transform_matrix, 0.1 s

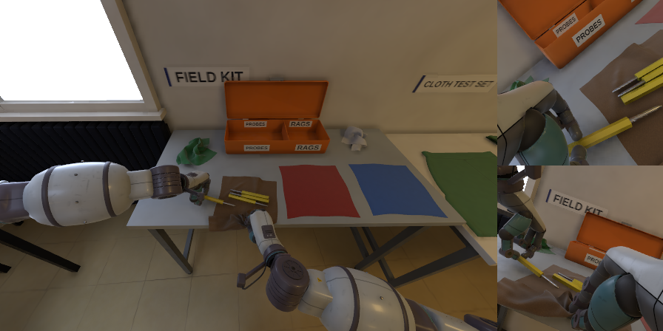R 497 -5 847, 47 27 -84, 87 1 49, 0, tips 20 48 154, 31 63 155, 6 63 154. L 622 186 839, -1 0 -100, -98 22 1, 1, tips 25 -42 133, 27 -70 136, 8 -55 79. Base. Head 0 45. Camera 196 0 1448, 71 0 -71, 0 -100 0
right matrix: -0.140 0.870 0.474 0.497 0.963 0.008 0.270 -0.005 0.231 0.494 -0.838 0.847; gripper: 0.000; thumb: 0.020 0.048 0.154; index: 0.031 0.063 0.155; middle: 0.006 0.063 0.154
left matrix: -0.220 -0.976 -0.007 0.622 -0.976 0.220 -0.002 0.186 0.003 0.006 -1.000 0.839; gripper: 0.001; thumb: 0.025 -0.042 0.133; index: 0.027 -0.070 0.136; middle: 0.008 -0.055 0.079
base: 0.000 0.000 0.000
head: 0.001 0.786

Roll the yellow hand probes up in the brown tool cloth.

right matrix: -0.139 0.852 0.506 0.491 0.969 0.012 0.247 -0.005 0.204 0.524 -0.827 0.844; thumb: 0.023 0.066 0.148; index: 0.029 0.050 0.151; middle: 0.007 0.058 0.152
left gripper: 0.000; thumb: 0.025 -0.046 0.131; index: 0.028 -0.065 0.134
